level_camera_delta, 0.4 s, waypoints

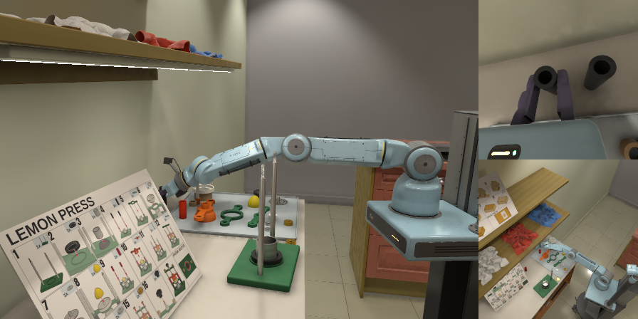R -285 423 1311, -86 50 14, 17 1 99, 25. Base. Camera 495, 0 22 98, 100 -1 0

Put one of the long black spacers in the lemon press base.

R513448478500498499494
